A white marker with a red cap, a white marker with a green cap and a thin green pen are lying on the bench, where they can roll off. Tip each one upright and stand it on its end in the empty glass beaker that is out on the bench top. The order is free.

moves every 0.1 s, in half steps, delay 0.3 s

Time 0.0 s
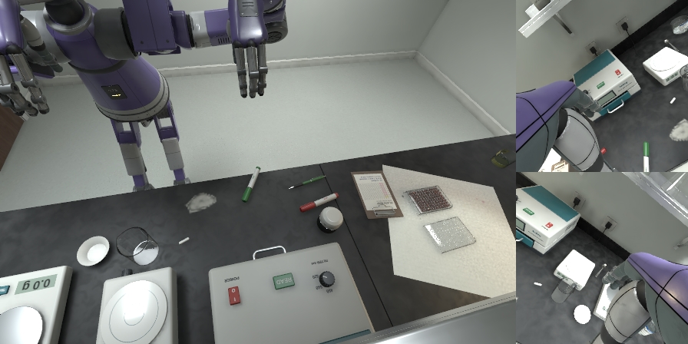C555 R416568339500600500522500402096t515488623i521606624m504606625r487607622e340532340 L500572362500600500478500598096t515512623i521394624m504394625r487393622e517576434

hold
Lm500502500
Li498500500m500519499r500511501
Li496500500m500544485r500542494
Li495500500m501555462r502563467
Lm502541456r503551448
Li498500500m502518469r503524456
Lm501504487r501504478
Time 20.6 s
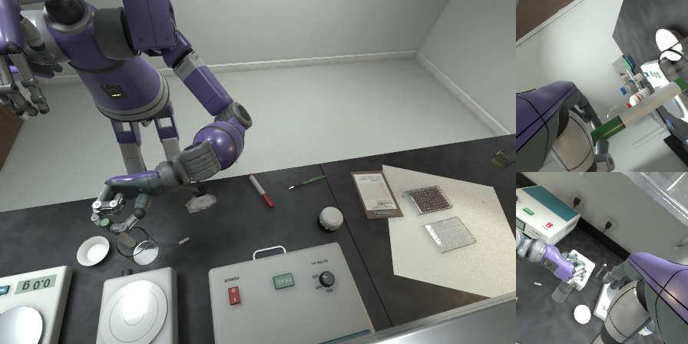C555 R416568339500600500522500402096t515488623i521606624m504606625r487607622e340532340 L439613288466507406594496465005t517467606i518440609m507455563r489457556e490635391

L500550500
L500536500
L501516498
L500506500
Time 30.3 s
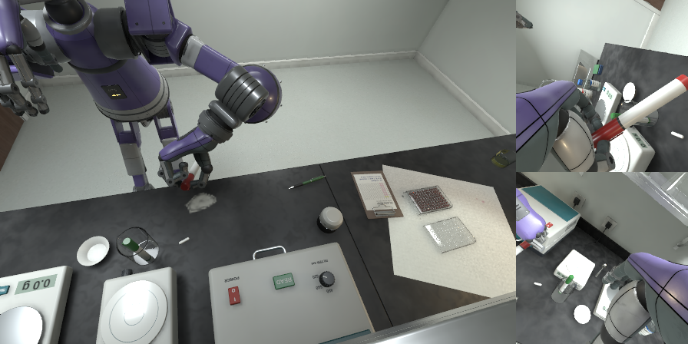C555 R416568339500600500522500402096t515488623i521606624m504606625r487607622e340532340 L469602307494579439600504497003t518467607i519443607m507455563r490457556e508606390

L433486474447510505500
L439492476445508506500
L452500481447506506500t500493494i500504499
L463506485451504506500t500496496i500502500m500500501r500500501
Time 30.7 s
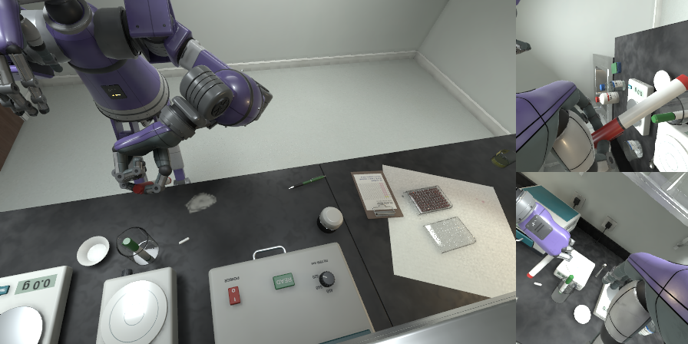C555 R416568339500600500522500402096t515488623i521606624m504606625r487607622e340532340 L454596301489556418599503489003t518467607i519443607m507455563r490457556e506611389

L474508489460502505500t500497496m500501503r500501502
L481510493466502505500m500501504r500501503
L489508496475502504500
L492508497484500503500
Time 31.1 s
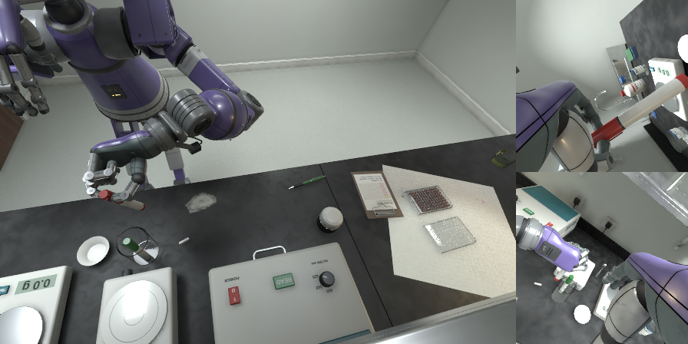C555 R416568339500600500522500402096t515488623i521606624m504606625r487607622e340532340 L442594295483517403599501483003t518467607i519442607m507455563r490457556e499626392

L497504497491500501500t499498498m500500502r500501502
hold
hold
hold
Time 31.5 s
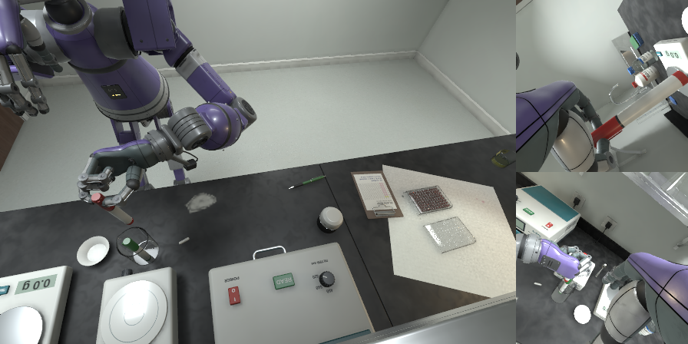C555 R416568339500600500522500402096t515488623i521606624m504606625r487607622e340532340 L440595294483501402598500483003t519467606i519441608m507456567r490458559e495631394

L499504502494500500500
L499510502489500502500
L499534502490500503500
L500560500
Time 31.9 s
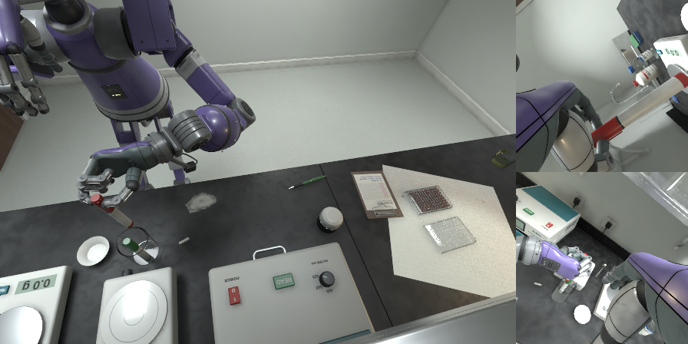C555 R416568339500600500522500402096t515488623i521606624m504606625r487607622e340532340 L440595294482499402598500482003t518467606i519441608m507456568r490459560e495632394

L503582499
L504592499
L507596498
L510592497
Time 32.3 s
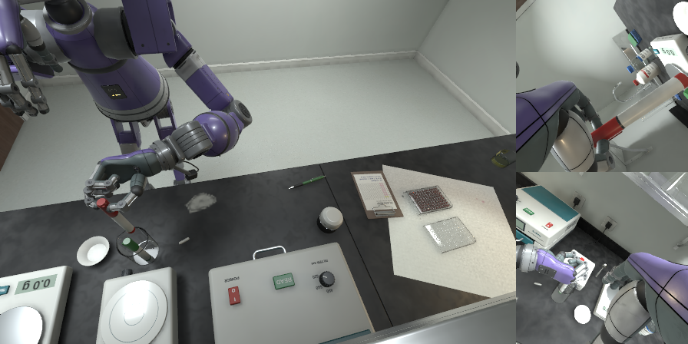C555 R416568339500600500522500402096t515488623i521606624m504606625r487607622e340532340 L440603294482494402598500482003t518467607i519441608m507456568r490459560e490639400

L510578497
L504564499
L502544501
L500530500
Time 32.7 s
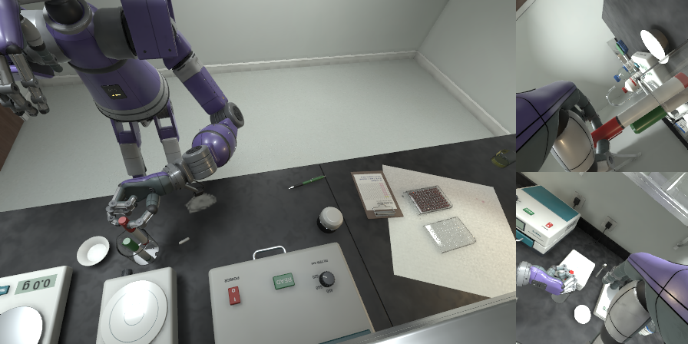C555 R416568339500600500522500402096t515488623i521606624m504606625r487607622e340532340 L441623294482494402598500482003t518467607i519441608m507456568r490459560e483646406

L500514500e501500503
hold
hold
hold
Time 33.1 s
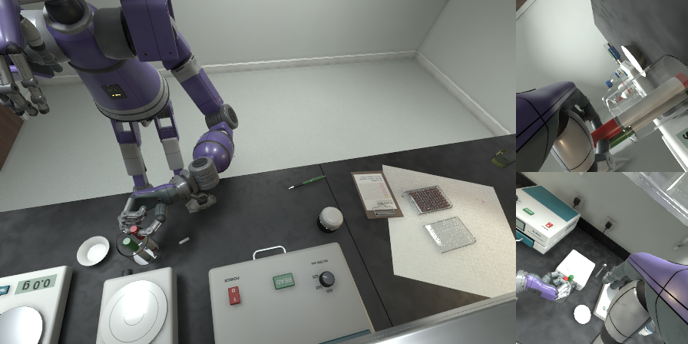C555 R416568339500600500522500402096t515488623i521606624m504606625r487607622e340532340 L442632294482493402598500482003t518467606i519441608m507456568r490459560e480648408

Lt501498499
L501500498t500499500i500501500
Lt500501500i500499500
L500500500t500501500
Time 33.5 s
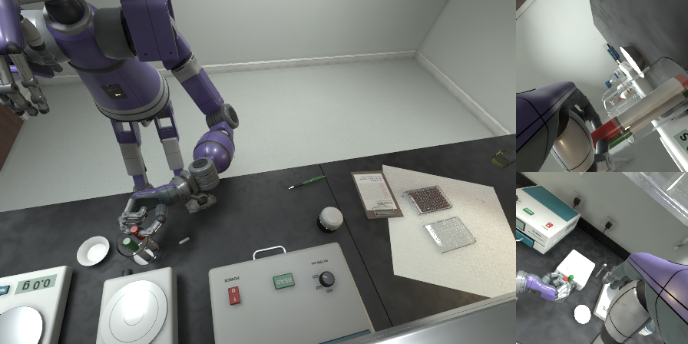C555 R416568339500600500522500402096t515488623i521606624m504606625r487607622e340532340 L442632294482494402598500482003t518467607i519441608m507456568r490459560e481648408

Lt500502500i500498500
Lt500503500i500497500
Lt500506500i499493500m500500501r500500501
L500498500t500502500i499498500m500500503r500501503
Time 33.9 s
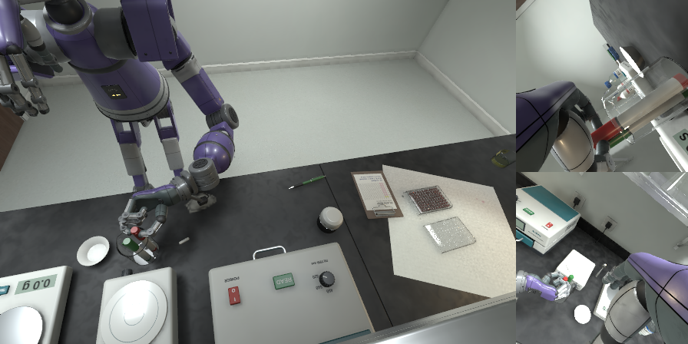C555 R416568339500600500522500402096t515488623i521606624m504606625r487607622e340532340 L442632294482494402598500482005t518469607i519440608m507456568r490459560e481648408

L499488502t500503499i499495499m500500504r500501503
L502476507t500501499m500500504r500501503
L507464511503496503500r500500503
L514456515507490509500i500499500m499500502
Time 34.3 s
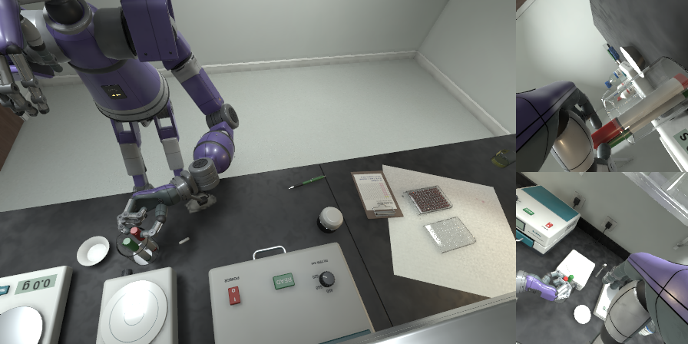C555 R416568339500600500522500402096t515488623i521606624m504606625r487607622e340532340 L442632294482494402598500482012t518473607i518435608m507456570r490459562e481648408

L527458520515480518500
L544464526522472527500
L557472531525468530500
L566474536525466532500
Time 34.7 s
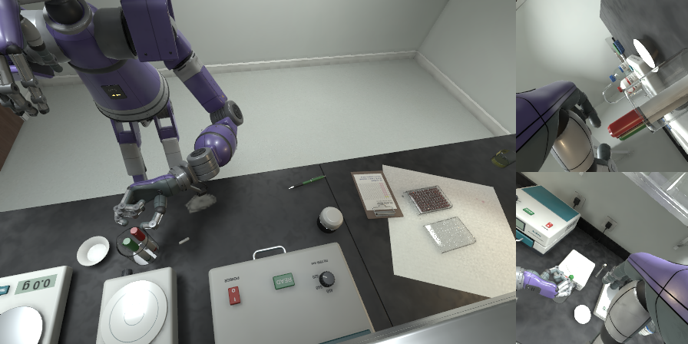C555 R416568339500600500522500402096t515488623i521606624m504606625r487607622e340532340 L445623297490499400599508490014t518474606i518432607m506456574r490460566e487645411

L577476540525466532500
L581482542525468532500e490508552
L589486542525468530500e479516548
L593492544523470530500e481512542
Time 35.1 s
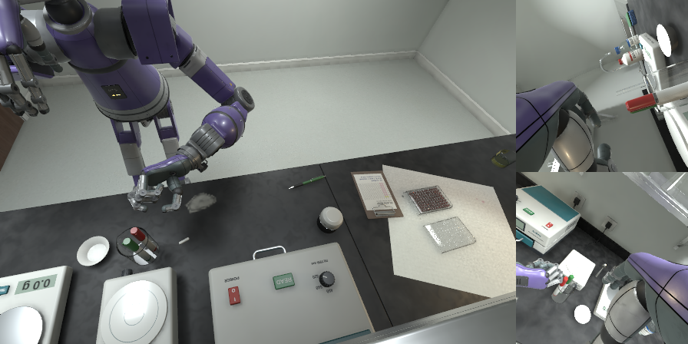C555 R416568339500600500522500402096t515488623i521606624m504606625r487607622e340532340 L460618305512517402594529517015t518474606i518432607m506456574r490460566e495639422

L598496546523470530500e488506540
L598500546524470528500e492502535
L598502546522470527500e497496531
L602506547522470527500e501492528
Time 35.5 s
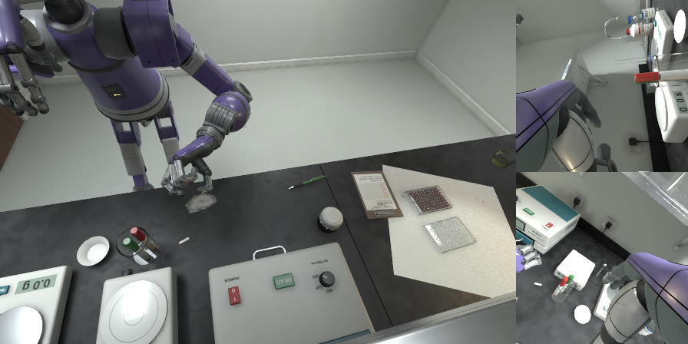C555 R416568339500600500522500402096t515488623i521606624m504606625r487607622e340532340 L480616315527537411580543543015t518474606i518432607m506456574r490460566e492641432

L600512546522470527500
L604512548524470528500
L602518547524472528500
L603520545522472527500
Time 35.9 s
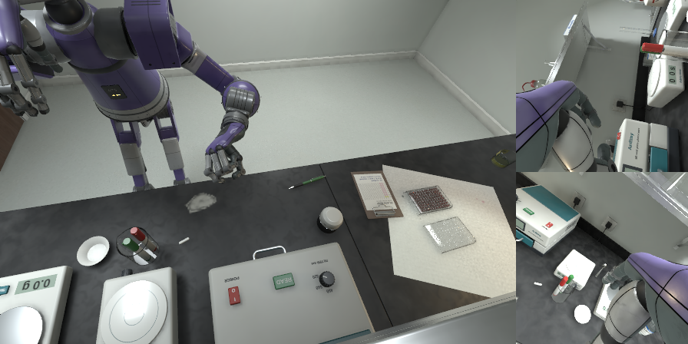C555 R416568339500600500522500402096t515488623i521606624m504606625r487607622e340532340 L501617325536556425559548565015t518474606i518432607m506456574r490460566e492639438

L599524544523472525500
L601526545523470525500e516482504
L597532543523470525500
L597536543522470527500
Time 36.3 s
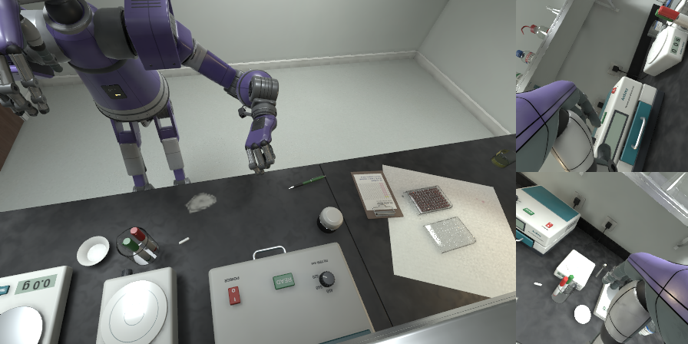C555 R416568339500600500522500402096t515488623i521606624m504606625r487607622e340532340 L523622336536575444534546582015t518474606i518432607m506456574r490460566e495634442

L593540542524470528500
L588546538524470528500
L587552535524470528500
L580558533524470528500
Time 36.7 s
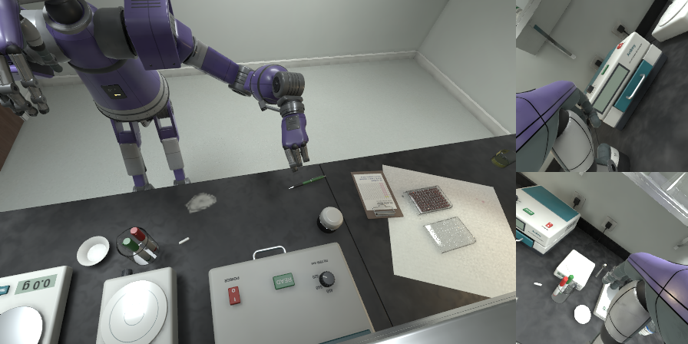C555 R416568339500600500522500402096t515488623i521606624m504606625r487607622e340532340 L543630346529589464507535593015t518474606i518432607m506456574r490460566e499629442

L568560529523470525500
L558560523522472523500
L545556516519476519500
L534548512515480516500
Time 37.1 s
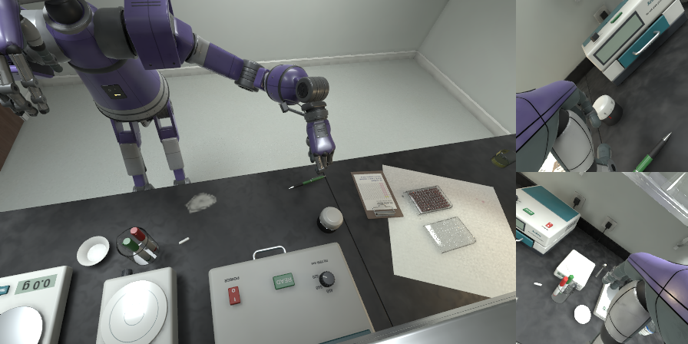C555 R416568339500600500522500402096t515488623i521606624m504606625r487607622e340532340 L559643354514598485481518596015t518474606i518432607m506456574r490460566e505623439

L523538508512484513500
L513526505509490510500
L508516503504494506500
hold
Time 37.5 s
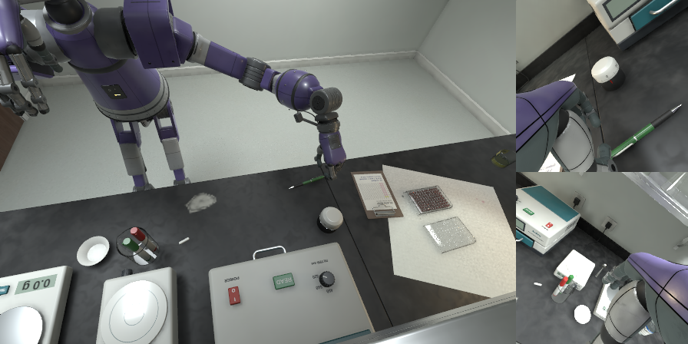C555 R416568339500600500522500402096t515488623i521606624m504606625r487607622e340532340 L567653358502600498465503593015t518474606i518432607m506456574r490460566e509619434

L500500500
hold
L500502500
L500514500
L500528500
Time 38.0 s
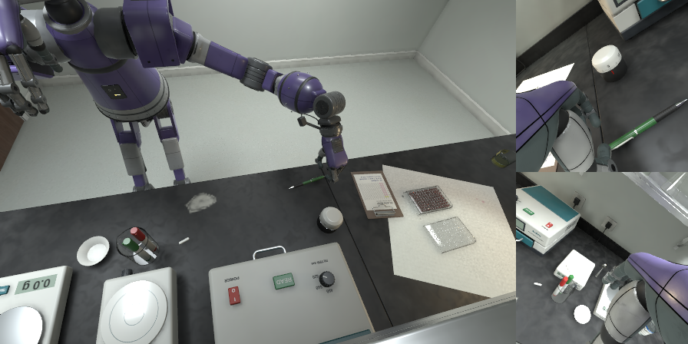C555 R416568339500600500522500402096t515488623i521606624m504606625r487607622e340532340 L567655358500600500462500593015t518474606i518432607m506456574r490460566e509618433

L500536500
L501536498
L500528500
L500518500
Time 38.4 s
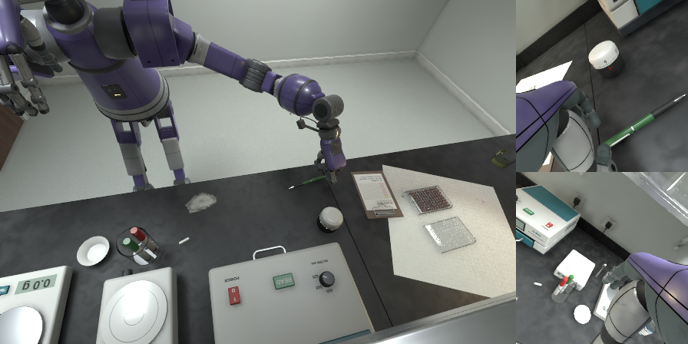C555 R416568339500600500522500402096t515488623i521606624m504606625r487607622e340532340 L568660358500600500462500593015t518474606i518432607m506456574r490460566e508620432

L500510500
hold
hold
Lt500499500i500501500
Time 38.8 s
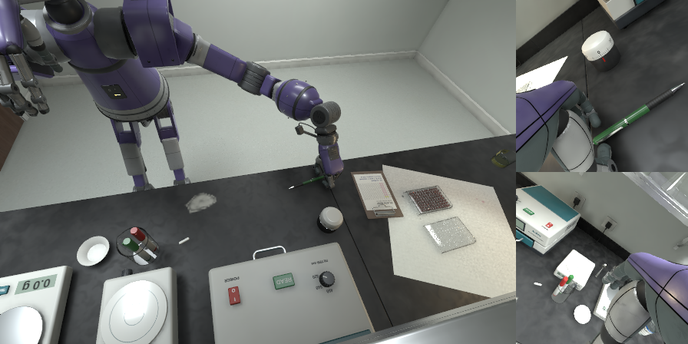C555 R416568339500600500522500402096t515488623i521606624m504606625r487607622e340532340 L568664358500600500462500593014t518474606i518432607m506456574r490460566e507622432

Lt500495500i500504500
hold
Li500504500
Lt500498500i500504500
Li500504500
Lt500498500i501504500
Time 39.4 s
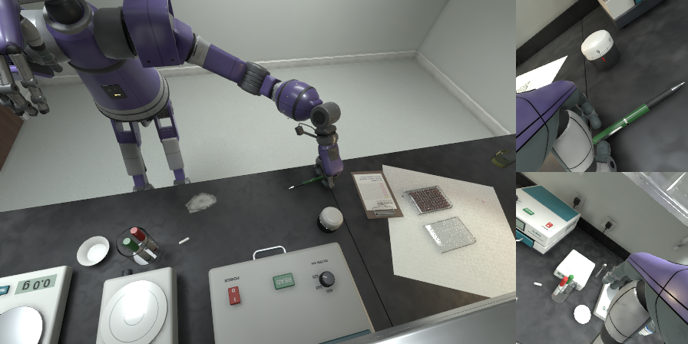C555 R416568339500600500522500402096t515488623i521606624m504606625r487607622e340532340 L568664358500600500462500593008t518470606i518436607m506456574r490460566e507622432

Lt500497500i501504500
Lt500497500i500504500
Lt500497500i500504500
Lt500500501i499500500
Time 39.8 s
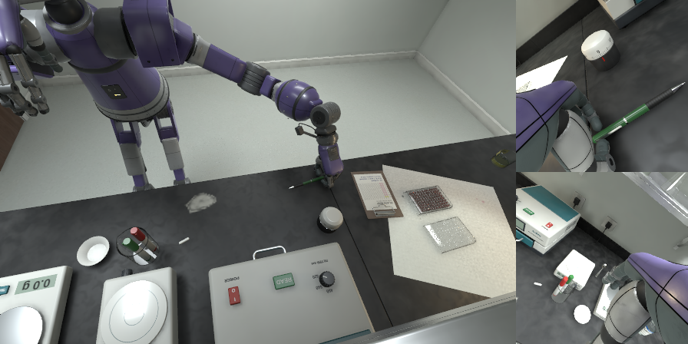C555 R416568339500600500522500402096t515488623i521606624m504606625r487607622e340532340 L568664358500600500462500593004t518467606i519440607m506456574r490460566e507622432

Lt500500499i500502499
Lt501497498i501504498m500500497r500500497
Lt501495497i501506497
Li501505498m500500497r500500497
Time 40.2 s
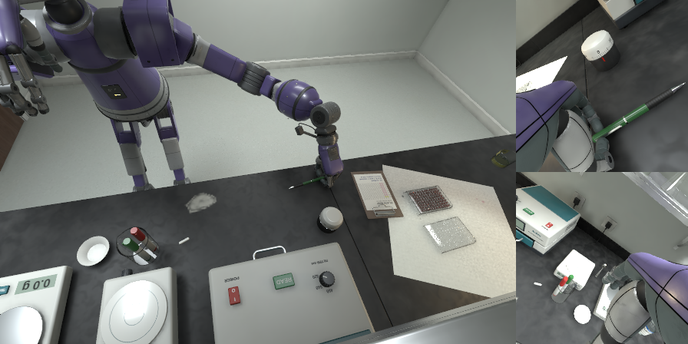C555 R416568339500600500522500402096t515488623i521606624m504606625r487607622e340532340 L568664358500600500462500593002t517466607i518441608m506456574r490460566e507621432

L498496499t500495498i501505498m500500497r500500497
L500490500t500495498i501505498m500500497
L500482500i501506498m500500497r500500497
L500476500m500500497r500499497
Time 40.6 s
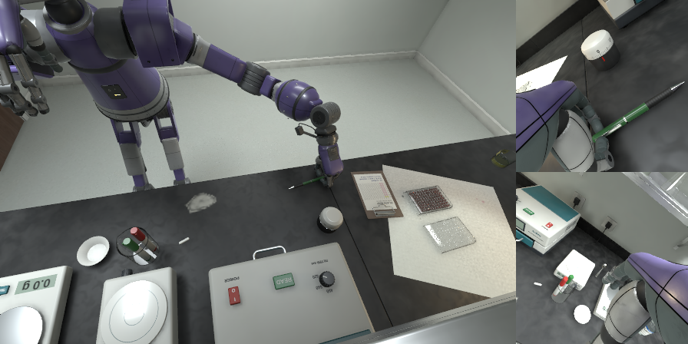C555 R416568339500600500522500402096t515488623i521606624m504606625r487607622e340532340 L567664358500600500462500593001t518465605i519443607m506456570r490460562e507622432

L500470500t501495498i501506497m500500497
L500466500m500500497r500499497
L500468500
L500474500m500499498r500499498
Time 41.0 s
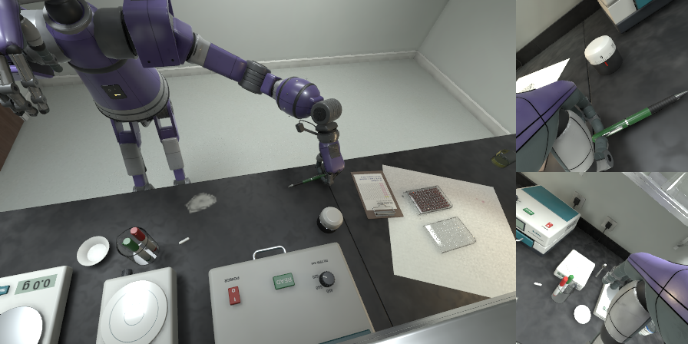C555 R416568339500600500522500402096t515488623i521606624m504606625r487607622e340532340 L567660358500600500462500593000t518465606i519443608m506456566r490459558e508620432

L500484500
hold
hold
L495488496501510498500
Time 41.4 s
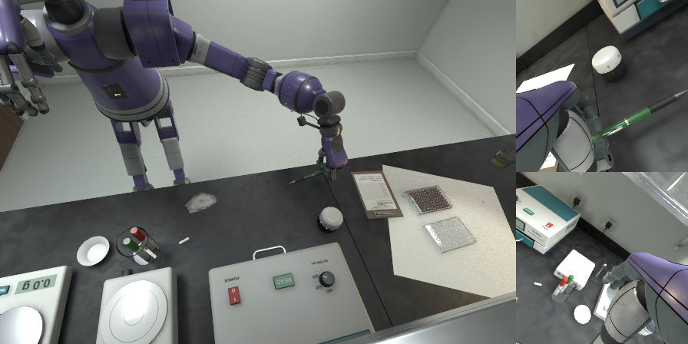C555 R416568339500600500522500402096t515488623i521606624m504606625r487607622e340532340 L567654358500600500462500593001t518465606i519443608m506455563r490458556e509618433

L486474493499520497500
L474462489498530495500
L465454485498536495500
L452444479496542492500
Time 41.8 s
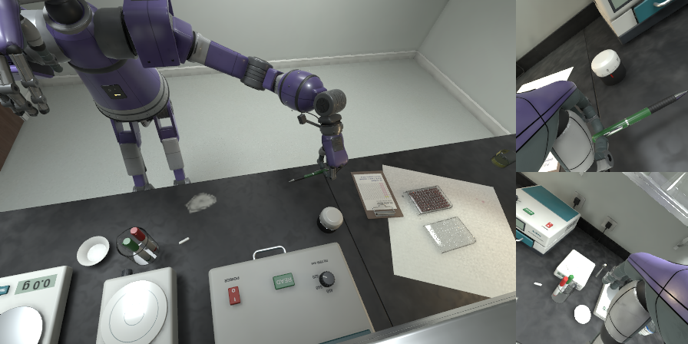C555 R416568339500600500522500402096t515488623i521606624m504606625r487607622e340532340 L566651357501600500469501595001t518465606i519443608m506455563r490458556e510617433

L440438472494546492500
L430438469493546489500
L425438465491544488500
L420440463492540487500
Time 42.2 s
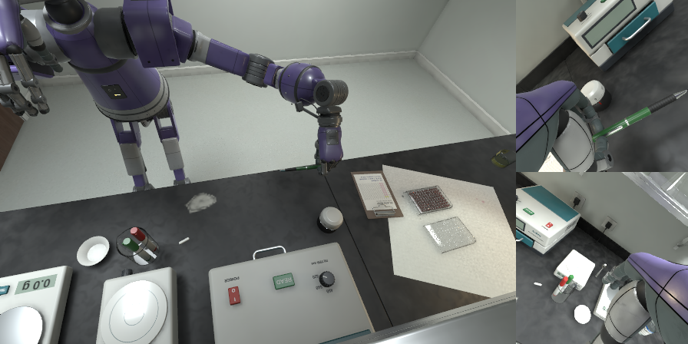C555 R416568339500600500522500402096t515488623i521606624m504606625r487607622e340532340 L557640353506600496498504600001t518465606i519443608m506455563r490458556e511614433

L414440463490538486500
L408442461488538485500
L408446461488534485500
L405448457486532485500
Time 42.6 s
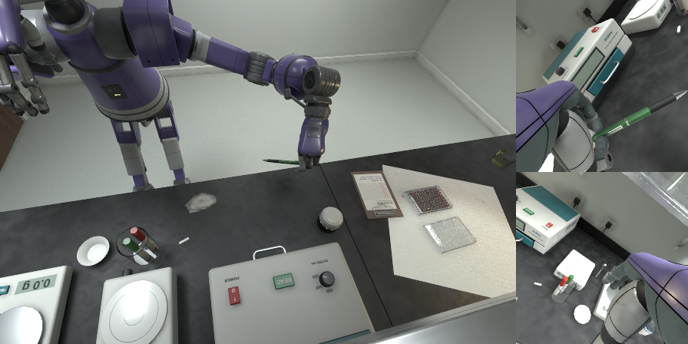C555 R416568339500600500522500402096t515488623i521606624m504606625r487607622e340532340 L542629346514598489525508596001t518465606i519443608m506455563r490458556e512613432

L405450457486530485500
L400450458485530482500
L400452458483528481500
L398456457481528483500
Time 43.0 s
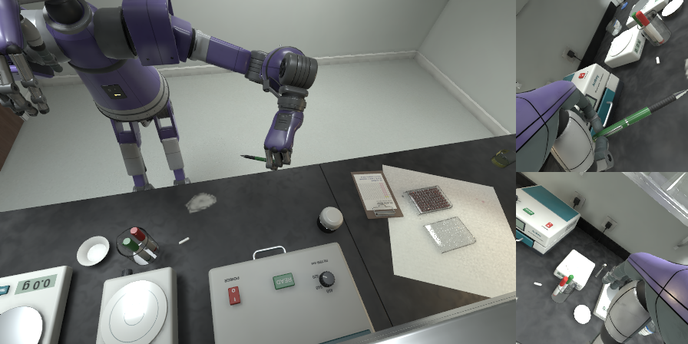C555 R416568339500600500522500402096t515488623i521606624m504606625r487607622e340532340 L520616335522594474552511585001t518465606i519443608m506455563r490458556e514609429

L398458457481526483500
L397460455480524480500e506484453
L399462455478522479500e496510435
L395464456475522480500e488528421
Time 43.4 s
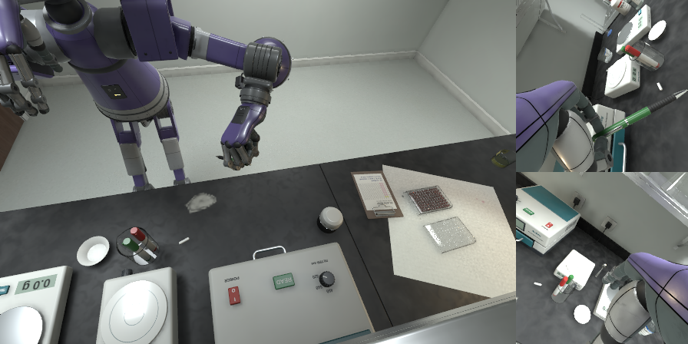C555 R416568339500600500522500402096t515488623i521606624m504606625r487607622e340532340 L499606326529586458569511571001t518465606i519443608m506455563r490458556e516602424

L395466456473522480500t500495499i501507496r500499500
L398474459472520477500
L398474459470518477500
L402482461468516476500
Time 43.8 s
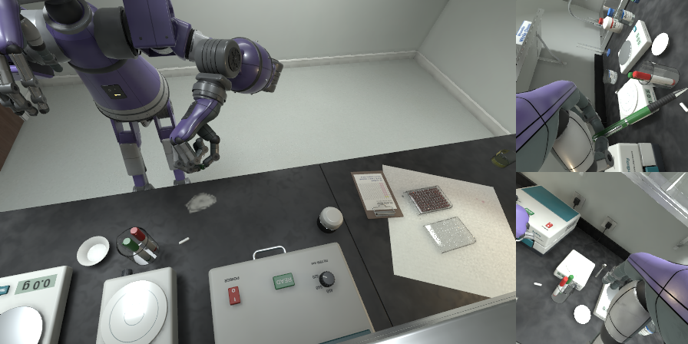C555 R416568339500600500522500402096t515488623i521606624m504606625r487607622e340532340 L478598316534573440581510558001t518465606i519443608m506455563r490457556e514605408

L402486461464516475500
L408492465463516474500
L416498468460514475500
L427506472459512477500
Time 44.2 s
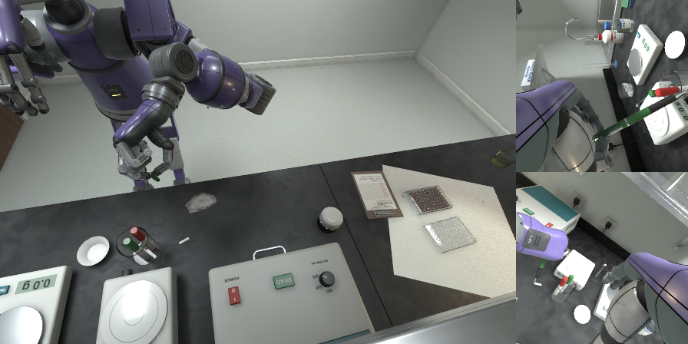C555 R416568339500600500522500402096t515488623i521606624m504606625r487607622e340532340 L459594308537554424588506547001t517465606i519443608m506455563r490457556e509610395

L440510477459510477500
L457512483464506481500
L470512489471504485500
L481510493478504490500
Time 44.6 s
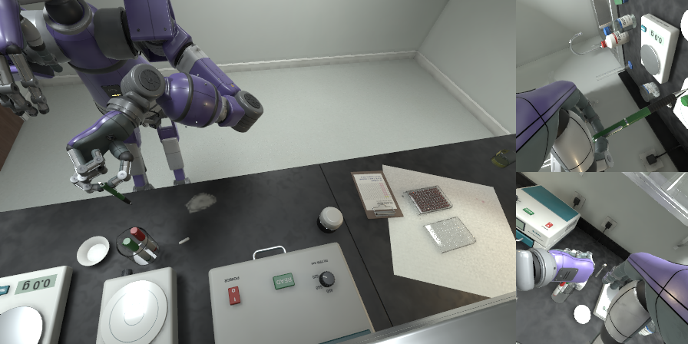C555 R416568339500600500522500402096t515488623i521606624m504606625r487607622e340532340 L441592300536519409593500536001t517465606i519443608m506455563r490457556e499620385

L489508496486502493500
L495506496492502497500
hold
L500500500500500500500
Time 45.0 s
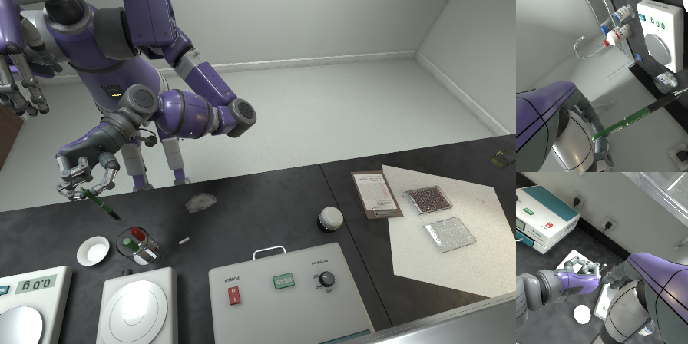C555 R416568339500600500522500402096t515488623i521606624m504606625r487607622e340532340 L436594298534501406594498534001t517465606i519443608m506455563r490457556e495627387

hold
hold
L501502498497500503500
L501510498494500506500
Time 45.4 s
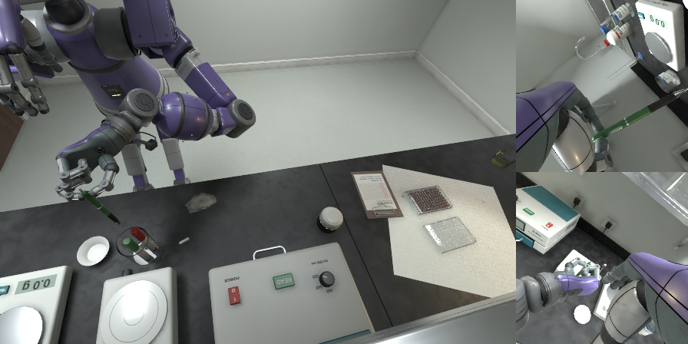C555 R416568339500600500522500402096t515488623i521606624m504606625r487607622e340532340 L436594298534499406594498534001t517465606i519443608m506455563r490457556e495628387

L503536499494500504500
L502562501
L502582501
L499592502
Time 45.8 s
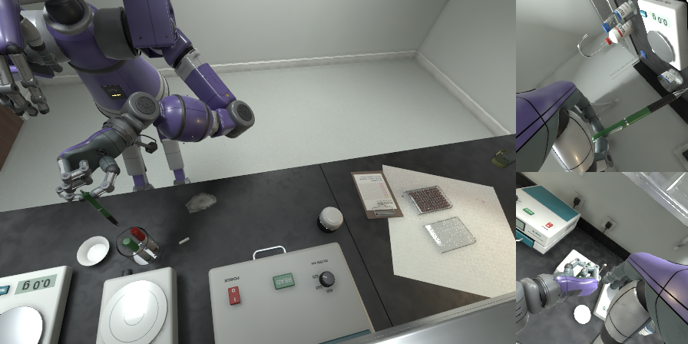C555 R416568339500600500522500402096t515488623i521606624m504606625r487607622e340532340 L436597297534498406594502534001t517465606i519443608m506455563r490457556e494631390

L501596503
L501592503
L501580503
L501568503
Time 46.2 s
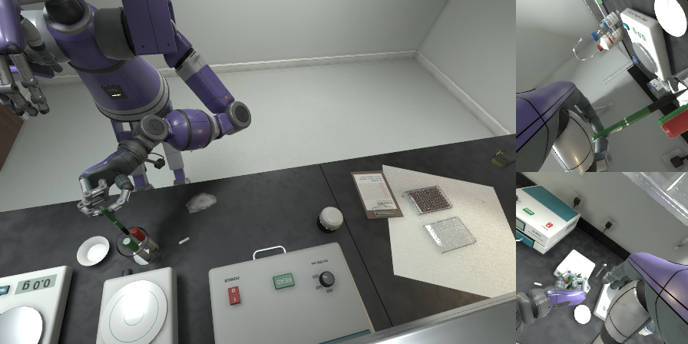C555 R416568339500600500522500402096t515488623i521606624m504606625r487607622e340532340 L436616298534497406594502534001t517465606i519443608m506455563r490457556e490640402

L499546502
L500530500
L500514500
L500504500
